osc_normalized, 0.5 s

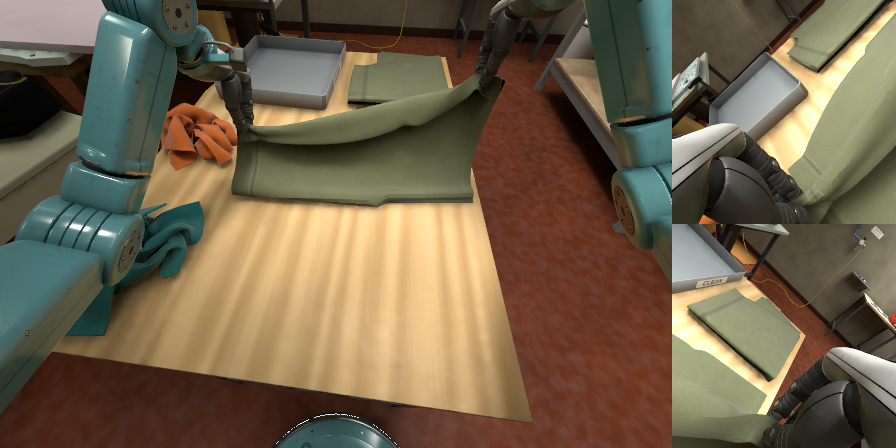R 709 -252 909, -2 0 -100, 99 -14 -2, 0, tips 15 37 124, 21 51 126, 2 50 125. L 687 172 833, -9 1 -100, -99 13 9, 1, tips 15 -33 125, 22 -49 125, 6 -51 125. Base. Head 0 55. Camera 244 0 1134, 57 0 -82, 0 -100 0

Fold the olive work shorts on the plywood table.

[0.254, -0.010, -0.312, 0.004, 0.041, 0.002, 1.00, 0.000, 0.000, 0.000, 0.000, 0.000, 0.000, 0.000, 0.000, 0.000, 0.113, -0.004, -0.166, 0.034, 0.170, -0.003, 1.00, 0.000, 0.000, 0.000, 0.000, 0.000, 0.000, 0.000, 0.000, 0.000, 0.000, 0.000, 0.000, 0.000, 0.000]
